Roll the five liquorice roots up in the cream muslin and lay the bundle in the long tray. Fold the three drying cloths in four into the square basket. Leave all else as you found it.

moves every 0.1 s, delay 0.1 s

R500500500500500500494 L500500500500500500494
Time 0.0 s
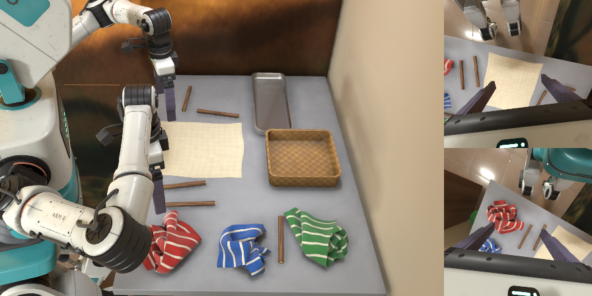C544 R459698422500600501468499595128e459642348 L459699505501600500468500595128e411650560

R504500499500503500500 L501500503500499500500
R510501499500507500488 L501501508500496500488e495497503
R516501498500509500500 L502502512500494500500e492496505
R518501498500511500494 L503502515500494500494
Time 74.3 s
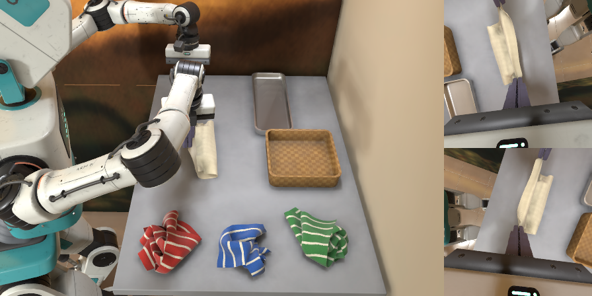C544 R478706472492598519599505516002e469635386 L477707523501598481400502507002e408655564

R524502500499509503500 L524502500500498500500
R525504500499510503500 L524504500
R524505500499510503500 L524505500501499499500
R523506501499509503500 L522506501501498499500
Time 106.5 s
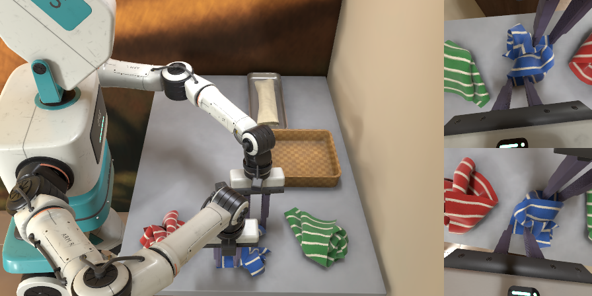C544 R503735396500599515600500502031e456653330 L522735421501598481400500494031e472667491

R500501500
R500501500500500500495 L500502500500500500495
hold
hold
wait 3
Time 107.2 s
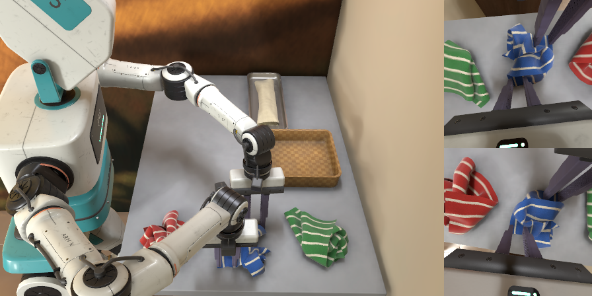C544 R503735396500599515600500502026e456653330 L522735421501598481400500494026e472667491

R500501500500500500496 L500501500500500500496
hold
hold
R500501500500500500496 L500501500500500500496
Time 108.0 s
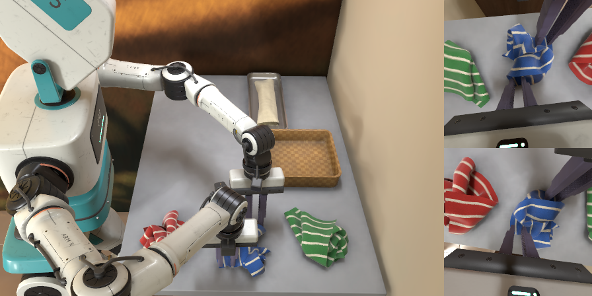C544 R503735396500599515600500502018e456653330 L522735421501598481400500494019e472667491

hold
hold
R501501500501500500496 L500501500500500500496
hold
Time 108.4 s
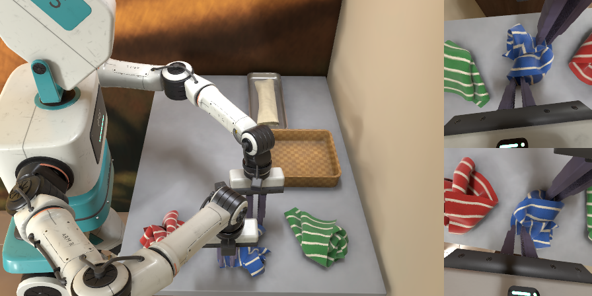C544 R503735396500599515600500502010e456653330 L521735421501598481400500494011e472667491

L500502500
hold
hold
R501501499500500500497 L500501500500500500497
L499501500
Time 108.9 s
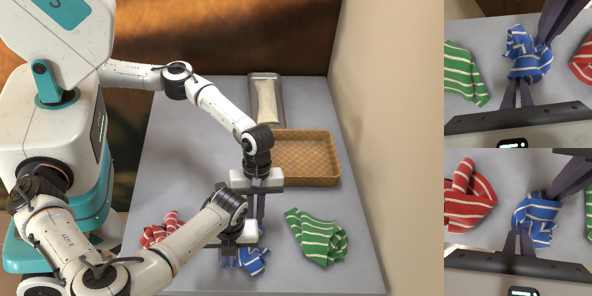C544 R503735396500599516600500502010e456653329 L521735421501598481400500494011e472667491

R501501500500500500504
hold
R501501500500500500495 L500502500500500500495
hold
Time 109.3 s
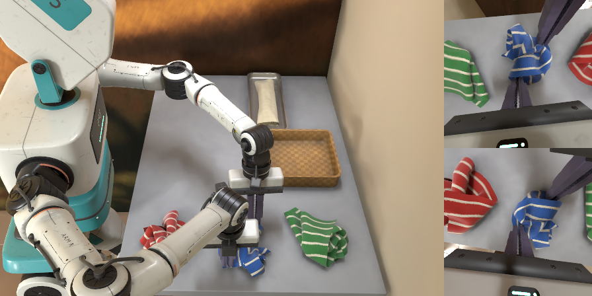C544 R504735396500599516600499502005e456653329 L521735421502598481400500494006e472667491

hold
hold
hold
hold
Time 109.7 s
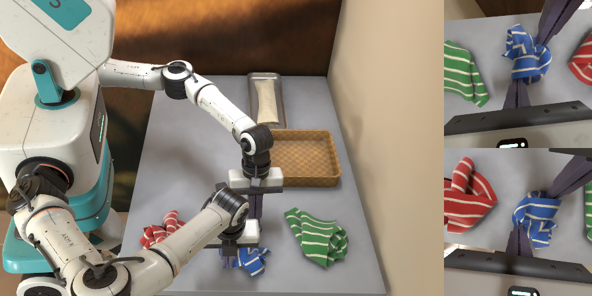C544 R504735396500599516600499502002e456653329 L521735421502598481400500494002e472667492

hold
L499502500
R501501500
hold
R501501500 L499502500
hold
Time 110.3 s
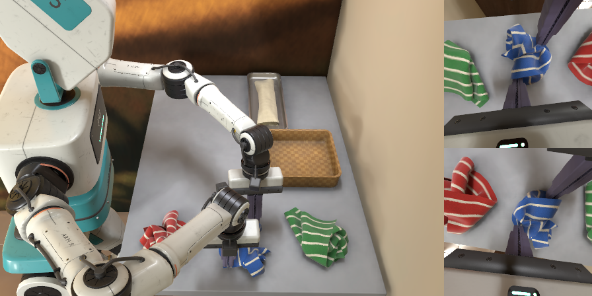C544 R504735396500599516600500502002e456653330 L521735421502598481400500494002e472667492

hold
hold
R501496500 L499497501
R501492501500500499500 L499492503501501499500
R501488501500500498500 L500488505500501498500
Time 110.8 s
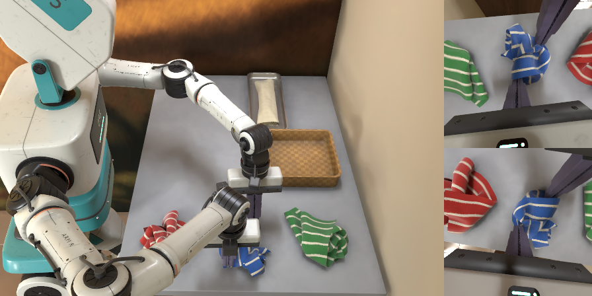C544 R504734396500599516600499502002e456653330 L520734421502598481400501494002e472666493

R500485501500500498500 L499486505500500498500
R500484501500500498500 L499484506500500498500e500487512
R501483502500500497500 L499482507500501498500e500484511
R501480503500500497500 L498480510500501498500e500485514
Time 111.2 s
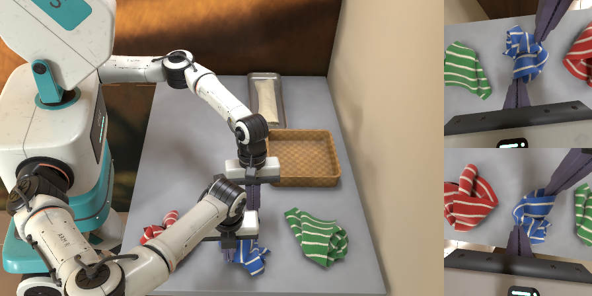C544 R504728396504599516600496502002e454651329 L520727424505598481400504495002e472662497

R501477504500500498500 L497478513500500497500
R501473506500500498500e498488503 L496474518500500497500
R502471508500501497500e498485504 L495470522501501498500
R502469510500501497500 L494468524501501498500
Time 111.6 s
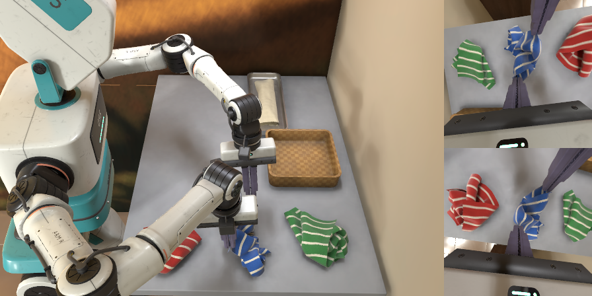C544 R505717398508598516600492502002e453647329 L519717431510598481400509495002e472655505

R502467511500500497500 L493467526500501498500
R502467512500500497500 L493467528500501498500
R502468513500500497500 L493468529500500497500
R501471513500500497500 L492471528501500497500
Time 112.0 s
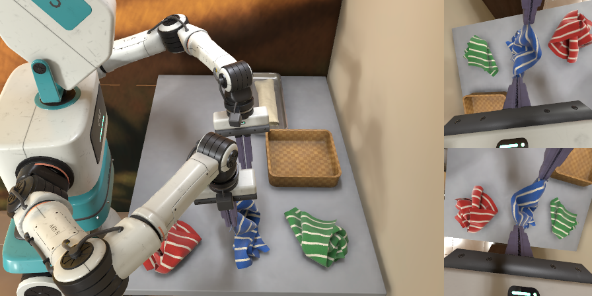C544 R506702403512598516599487501002e453641332 L516702442513597481401513497002e470646518

R501473514500500497500 L492473528501501497500
R500475516501501497500e500484510 L492475527501501497500
R499476518501500496500 L492477528500500498500
R497478520500500496500 L491478528500500498500
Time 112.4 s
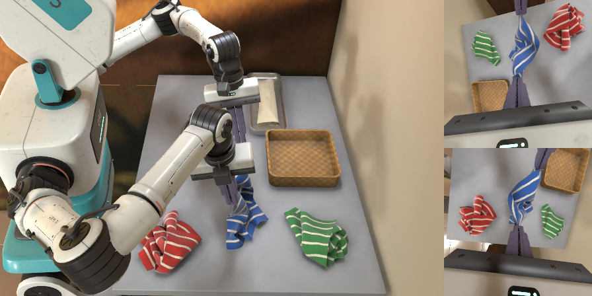C544 R506690410517597516598483501002e454635336 L512690455518597482402518497002e465640530

R497478522500500496500 L491478529501501497500
R496478525500500497500 L491478530501501497500
R494479526501501497500 L490479531500501497500
R494481527501500497500 L490481530500501497500
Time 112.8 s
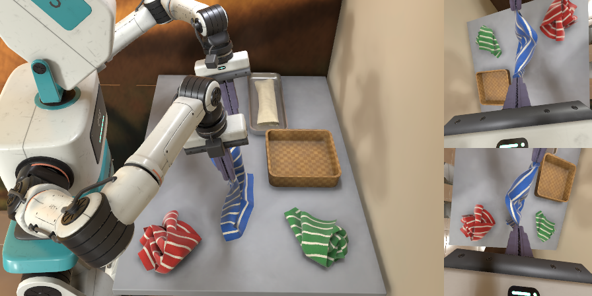C544 R504681420522596516597478501002e455628342 L508681468523596482403523498002e458637541

R494482526500500497500 L490481528501500497500
R494484524500500497500e499483519 L490484526501500498500
R493486523501500496500 L490486525501501497500
R494488520501500496500 L491488522
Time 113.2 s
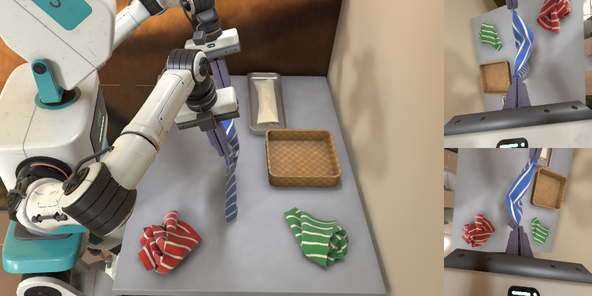C544 R501672432528595517596472500002e455620352 L504672481528594482404528499002e449636554

R494490517501500497500 L492491518500500498500
R495493514501500498500 L492493515500500497500e485498514
R494495512500500498500 L492494514501500497500
R493495510500500497500 L491495513501501498500
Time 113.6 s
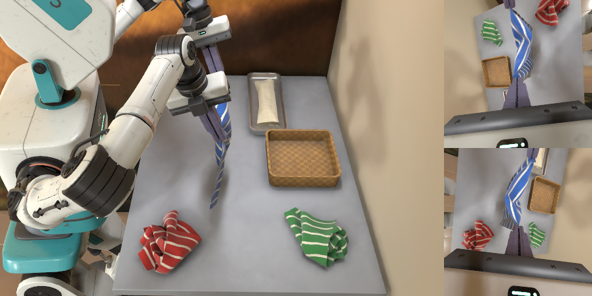C544 R499669438531594517595469500002e455617356 L500669488531593482405532500002e445636559

R494496509500500497500 L492496512500501498500
R494496509500501498500 L492496511500500498500
R493497509500500498500 L493497510500500498500
R494497508500500498500 L494497508
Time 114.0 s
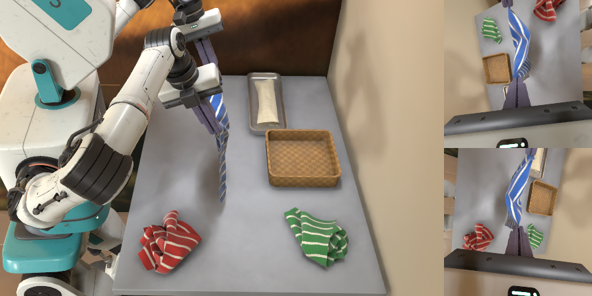C544 R496667443534592517594465499002e454615359 L497667493534592482406535500002e440637563

R495497507500500498500 L494497507501500499500
R496498505 L495498507501500498500
R496498504500500499500 L496498506
hold
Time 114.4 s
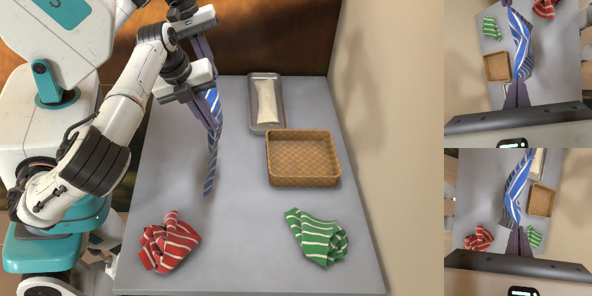C544 R494666445536592517593463499002e454613361 L494666496537591483407537501002e437638566

hold
L500500500
hold
hold
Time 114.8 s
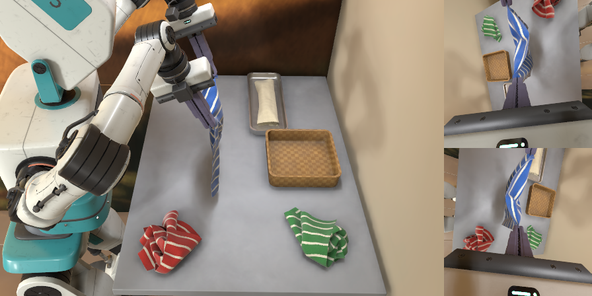C544 R493666446537591517593463499002e453612362 L494666497536592483407537501002e436638567

hold
hold
hold
hold
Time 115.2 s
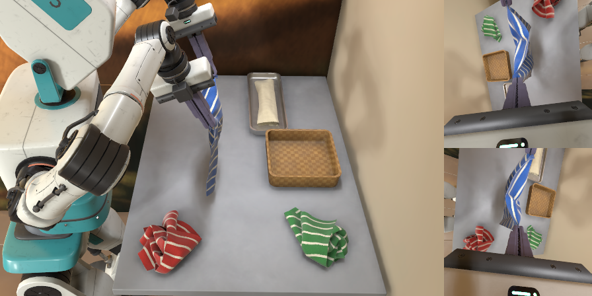C544 R493666446537591517593463499002e453612362 L494666497536592483407537501002e436638567

hold
hold
hold
hold
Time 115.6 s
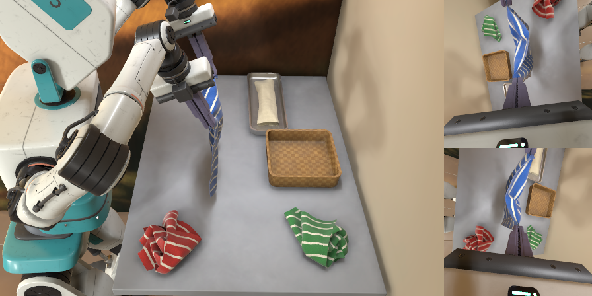C544 R493666446537591517593463499002e453612362 L494666497536592483407537501002e436638567

hold
hold
hold
hold
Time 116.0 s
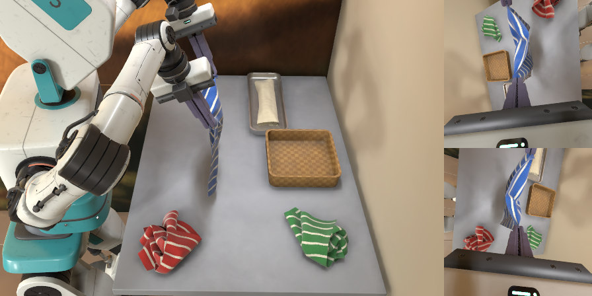C544 R493666446537591517593463499002e453612362 L494666497536592483407537501002e436638567

hold
hold
hold
hold
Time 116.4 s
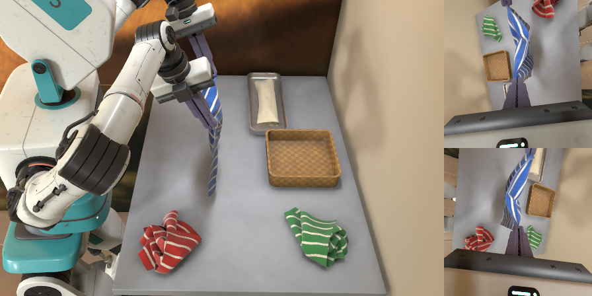C544 R493666446537591517593463499002e453612362 L494666497536592483407537501002e436638567

hold
hold
hold
hold
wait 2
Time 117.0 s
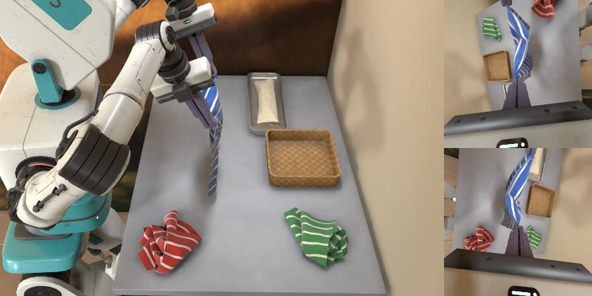C544 R493666446537591517593463499002e453612362 L494666497536592483407537501002e436638567

R497502499 L496502502
R493505497500500501500 L492505505500500501500
R491506495500500502500 L490506507500500502500
R490506494500500503500 L489506508500501503500
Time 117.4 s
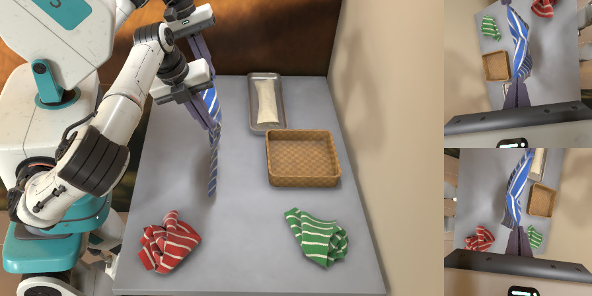C544 R492667445536592517593463499002e453613361 L492667498536592483407537501002e435639568

R490507495500500503500 L489507508500500503500
R490508495500500503500 L489508507500500503500
R493508496500500503500 L491508505500500503500
R496509497 L495509503
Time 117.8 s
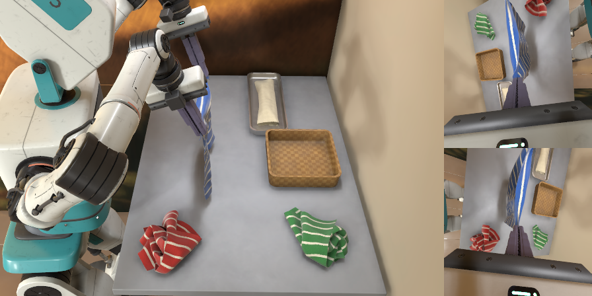C544 R488670443532593517594467499002e453614358 L488670501532593483406533501002e432641571

R500509499500500502500 L500510502500500502500
R503509500e501501500 L504509501500500502500
R508509500500500501500 L508509500
R510510499500500501500 L511510500500500501500
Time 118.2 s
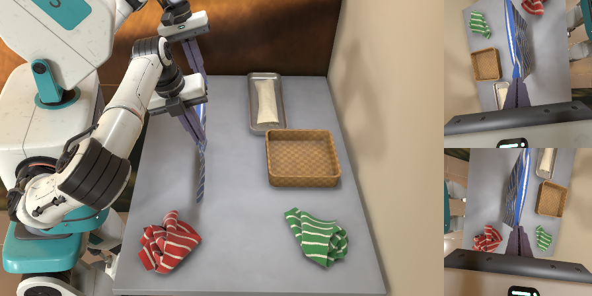C544 R487674442530594517595470499002e454615357 L487674502529594482405530501002e432643572

R512511500500500502500 L513511500500500501500
R513511500 L514511500500500501500
R512511500500500501500 L513511500500500501500
R512511500 L513511500500500501500
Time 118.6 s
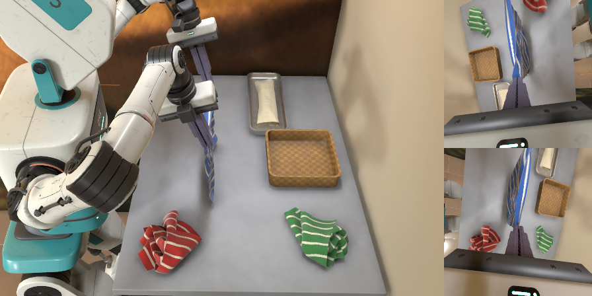C544 R492679442527595517596472499002e457618358 L492679502527595482404528501002e435645571

R513512500500500501500 L514512500500500501500
R514512500 L514512500e506501496
R515512500500500501500 L515512500500500501500e506500496
R514513500500500501500 L515512500
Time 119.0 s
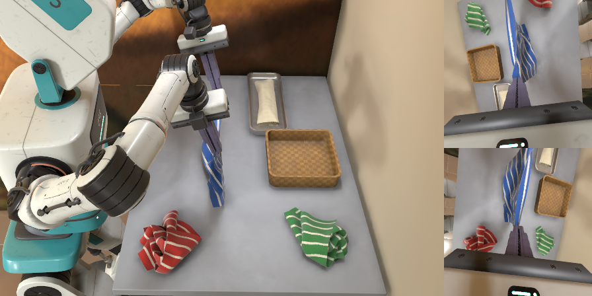C544 R498684442526595517597474499002e460621359 L498684502525595482403526501002e438646569

R515513500 L516514500500500501500
R515513499500500501500 L516513500
R515513499 L515513500500500501500
R515513500500500501500 L515513500
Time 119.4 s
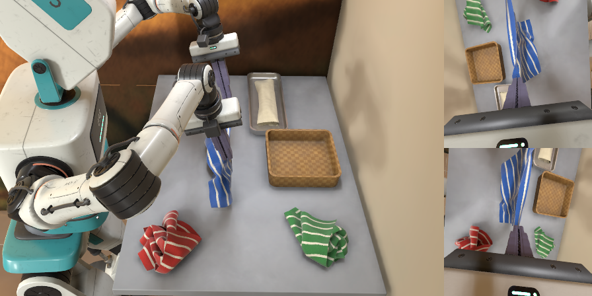C544 R505690442524596517597476500002e464624360 L505690502524595482403524501002e442648567

R515514500 L515514500
R515515500 L515515500500500501500
R516516500500501501500e506506505 L516516501
R517516500 L517517500
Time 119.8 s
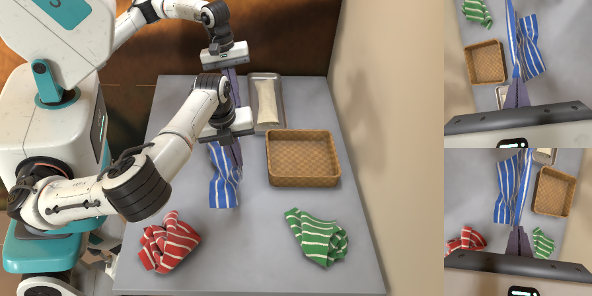C544 R511696442523596517597477500002e468628361 L512696502522596482403523501002e445650565

R516517500 L516517500
R516516500501500500500 L516516500501499500500
R515515500 L515515500
R513514500500500501500 L513514500500500501500
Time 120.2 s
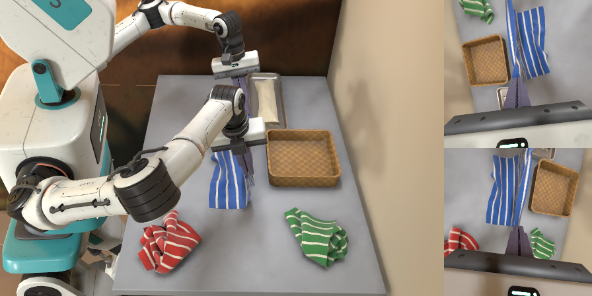C544 R518703442522596517598478499002e471631363 L519703502522596483402522501002e449653562

R511512500 L511512500
R509510500 L509510501
R505505499 L505505500
hold
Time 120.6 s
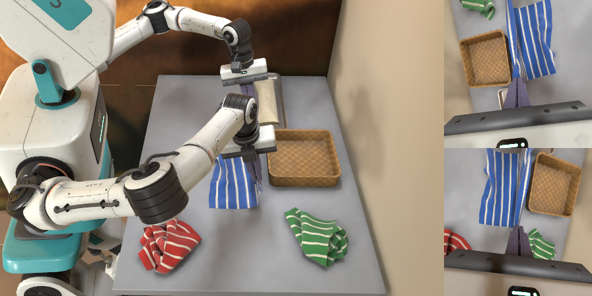C544 R524709442521596517598479499002e474635365 L524709502521596482402521501002e452656560

hold
hold
hold
R493491500 L493491500
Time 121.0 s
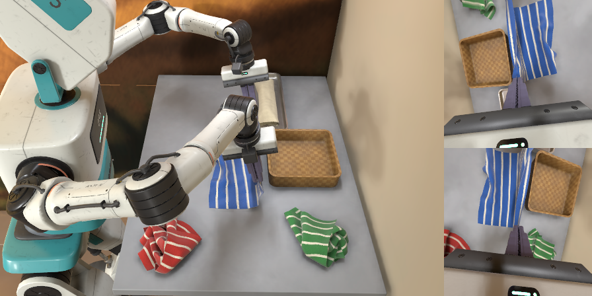C544 R524709442521596517598479499002e474635365 L525709502521596482402521501002e453656560

R485482501 L485482500
R480475500 L480475501
R478473500 L478473501e488485507
R476473500 L477472500
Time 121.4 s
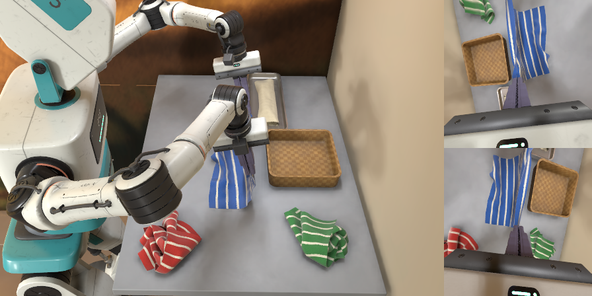C544 R517701442522596517598478499002e471632363 L518701502521596482402522501002e450653562

R475473500e487484495 L475472500
R472471500e485483495 L472471500
R469470500e485484495 L469470500
R466470500e484485495 L466470500
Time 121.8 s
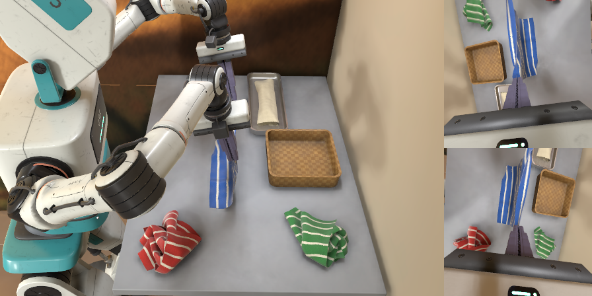C544 R506688442521596517598478499002e465625361 L506688502521596483402522501002e444647565

R465471500e484485495 L464471500
R465476500e485487496 L464476500
R466482500e486489496 L466482500
R467489500e487491496 L467489500
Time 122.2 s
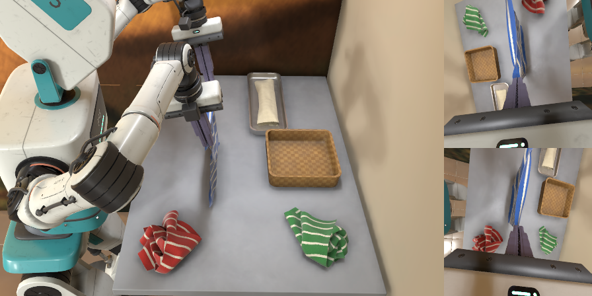C544 R490677442521596517598478499002e458618358 L491677502522596483402522501002e437643569

R467494500e489492496 L467494500
R467497500e489492497 L467496500
R469497500 L469497501
R476498500 L476498501
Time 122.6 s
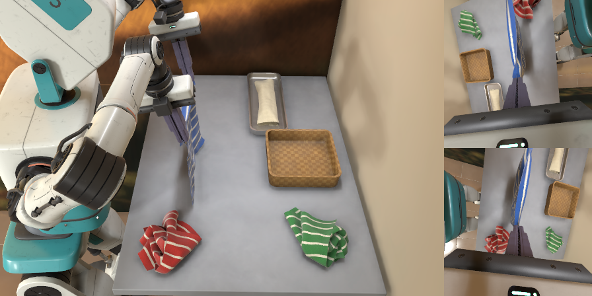C544 R474674442521596517598478499002e451614356 L475674502522596483402522501002e428642573

R485499500 L485500500
R497502500 L496502500
R506503500 L506503500500500501500
R514505500 L515505500
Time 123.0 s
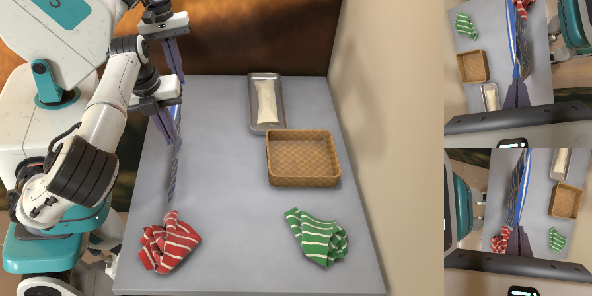C544 R471674442521596517598479499002e450613356 L471674503521596483402521501002e427642574

R520507500 L520506500
R521507500 L521507500
R521507500 L521508500
R520507500 L520508500
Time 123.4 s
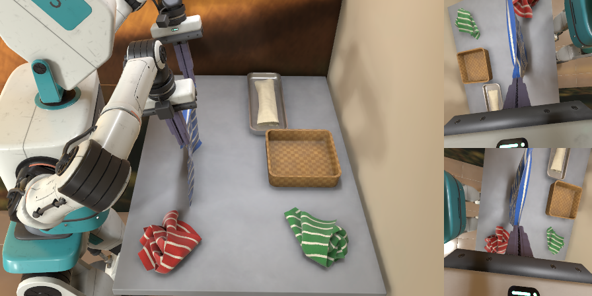C544 R480677442521596517598479499002e455616357 L481677502520596483402520501002e432644572

R519507500e505503502 L519507500
R519507500 L519507500
R519508500 L519507500
R519508500 L519508500
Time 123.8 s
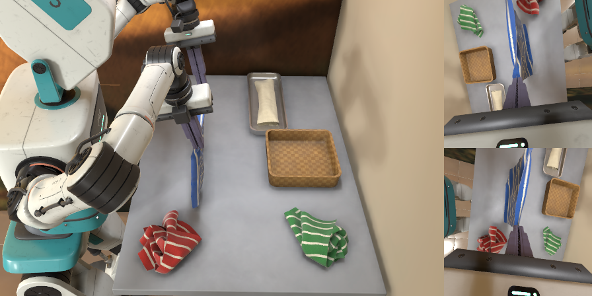C544 R487680442521596517598479499002e457618357 L488680502520596483402521501002e435644571

R519508500 L519508500
R518508500 L518509500e506500496
R518509500 L518509500
R517510499 L518509500
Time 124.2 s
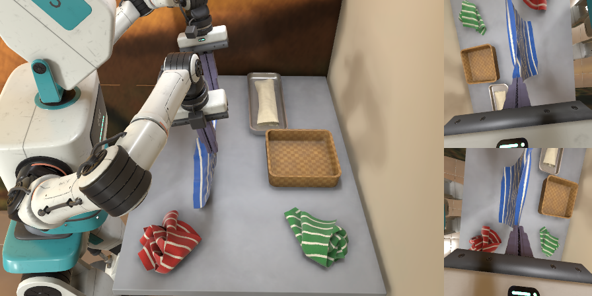C544 R496684442521596517598479499002e460621359 L496684502520596483402520501002e438645569

R517511499 L517511500
R517511500 L516511500
R516511500 L516511500
R516512500 L516513500
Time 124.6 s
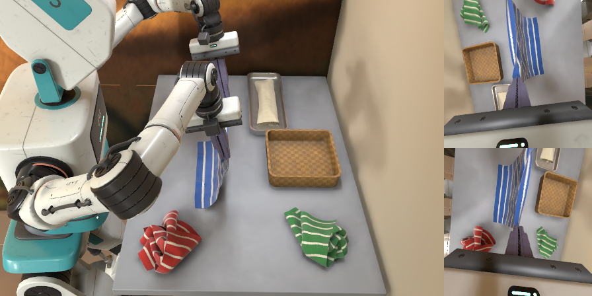C544 R503689442521596517598479499002e464624360 L504688502520596483402521501002e442647567

R515513500e505505504 L516513500
R515513500e505504504 L515514500
R515514500 L514514500
R513515500 L513514500
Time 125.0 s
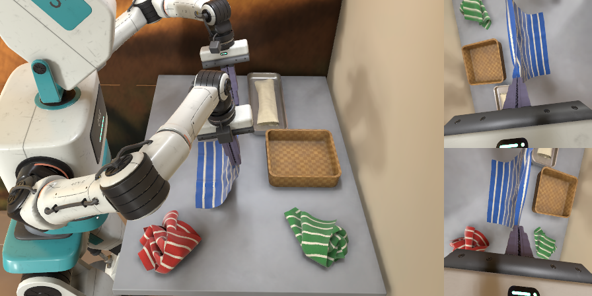C544 R510694442521596517598479499002e466626361 L511694502520596483402521501002e445649565

R512515500 L512515500
R510516500 L510516500
R509516500 L509517500
R508516500 L508517500
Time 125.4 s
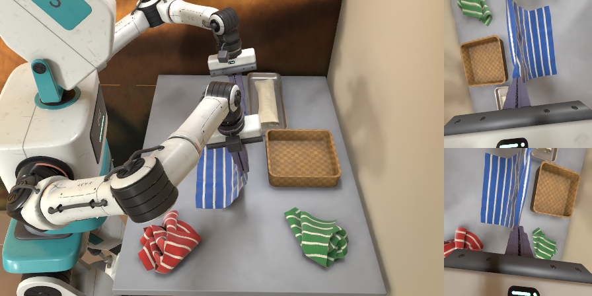C544 R515701442521596517598479499002e470630363 L516701502520596483402521501002e448652564

R507516500 L507516500
R506515500 L506514500
R505511500 L505512500
R502506500
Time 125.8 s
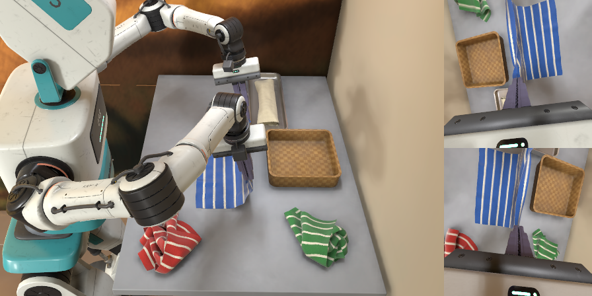C544 R518708442521596517598479499002e472633363 L519708502520596483402521501002e449655563

R500502500
L499500501
hold
hold
